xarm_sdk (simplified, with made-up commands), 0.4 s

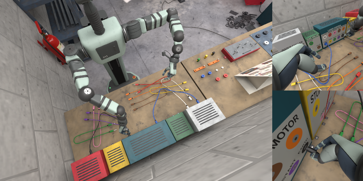R 643 -121 64, 57 37 -73, -2 -88 -47, 4, tips 13 28 104, 13 51 105, 5 38 53, -8 36 47. L 412 293 252, -5 -58 -81, -100 9 -1, 12, tips 13 -22 104, 13 -57 105, 6 -36 62, -8 -34 55. Base. Camera 732 -5 1092, -35 8 -93, 41 91 -8
right.set_servo_cartesian([643.0, -121.2, 64.2, -147.3, -29.5, -19.1])
right.set_gripper_position(41)
right.move_thumb(13.0, 27.5, 103.7)
right.move_index(13.1, 50.5, 105.4)
right.move_middle(5.3, 37.6, 53.0)
right.move_ring(-8.4, 36.5, 46.8)
left.set_servo_cartesian([412.1, 292.6, 251.7, -179.5, -35.7, -95.3])
left.set_gripper_position(130)
left.move_thumb(13.2, -21.6, 104.4)
left.move_index(12.9, -57.0, 105.2)
left.move_middle(5.7, -36.1, 61.8)
left.move_ring(-8.1, -33.6, 55.2)
base.move(0.0, 0.0, 0.0)

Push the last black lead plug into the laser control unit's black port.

right.set_servo_cartesian([651.1, -122.1, 66.0, -147.4, -30.1, -19.1])
right.set_gripper_position(0)
right.move_thumb(17.6, 51.8, 93.7)
right.move_index(18.0, 25.4, 93.3)
right.move_middle(5.3, 37.6, 52.9)
right.move_ring(-8.4, 35.8, 46.6)
left.set_servo_cartesian([412.9, 292.6, 251.3, -179.6, -35.7, -95.3])
left.set_gripper_position(129)
left.move_thumb(12.9, -20.9, 104.3)
left.move_index(12.8, -56.8, 105.2)
left.move_middle(5.7, -36.1, 61.9)
left.move_ring(-8.2, -33.6, 55.3)
base.move(0.2, 0.0, 0.0)
